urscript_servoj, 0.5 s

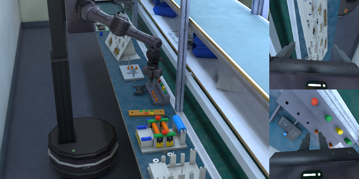R joints 88 64 -120 94 -58 -3 69, 435 -376 77, 0 0 -100, 77 -64 0, 24. L joints 149 69 -144 120 -84 17 -142, 391 346 317, 0 0 -100, -100 9 0, 110. Torso joints 777. Base. Camera -97 -2500 1238, 17 86 -48, 98 -20 0
servoj([1.5409, 1.1168, -2.1005, 1.6410, -1.0155, -0.0495, 1.2036]) # right
rq_move(199) # right
servoj([2.6063, 1.2063, -2.5104, 2.0933, -1.4665, 0.2992, -2.4858]) # left
rq_move(0) # left
set_torso([0.777])
set_base([0.000, 0.000, 0.0000])

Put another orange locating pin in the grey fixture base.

servoj([1.5100, 1.1066, -2.1055, 1.5894, -0.9818, -0.0363, 1.1737]) # right
set_base([0.000, 0.000, 0.0004])
